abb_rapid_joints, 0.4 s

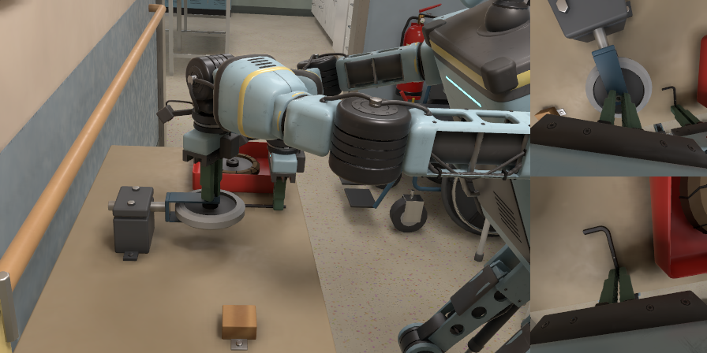R joints 97 27 -79 104 73 -96 -105, 466 -88 12, 1 0 -100, 0 -100 0, 6. L joints 118 10 -89 64 90 -92 -156, 603 52 106, 1 0 -100, -50 -86 0, 12. Torso joints 406. Base. Camera 588 984 580, -8 -90 -43, -100 6 6
T_ROB_R: MoveAbsJ [97.2,26.9,-79.5,104.3,73.0,-95.6,-105.0], vmax, fine, tool0;
T_ROB_R: g_MoveTo 5.7;
T_ROB_L: MoveAbsJ [117.7,10.2,-88.5,63.9,89.8,-91.8,-156.4], vmax, fine, tool0;
T_ROB_L: g_MoveTo 11.9;
Set_torso [405.6];
Set_base [0.0,0.0,0.0];

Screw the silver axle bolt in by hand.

T_ROB_R: MoveAbsJ [97.2,26.9,-79.5,104.3,72.9,-95.5,-105.0], vmax, fine, tool0;
T_ROB_R: g_MoveTo 0.0;
T_ROB_L: MoveAbsJ [117.7,10.2,-88.5,64.0,89.7,-91.8,-156.9], vmax, fine, tool0;
T_ROB_L: g_MoveTo 51.9;
